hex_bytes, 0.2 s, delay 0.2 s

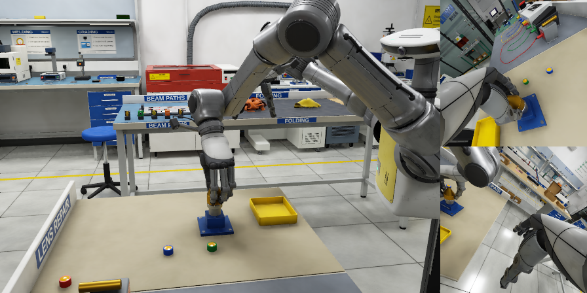R 107 238 1184, 0 100 -1, -100 0 -6, 104, tips 9 -10 133, 25 112 135, 7 113 135, -11 113 131. L -16 374 868, -1 100 0, -35 0 94, 31, tips 15 -26 134, 26 -73 136, 6 -75 136, -11 -66 131. Camera 1282, 0 28 96, 100 0 0

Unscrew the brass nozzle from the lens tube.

7FF7FF8008008008000008008008008008008008008008008008008007FE7FB7F7802809B36A9E7FB81B8028007E180B8007E28048007DE800
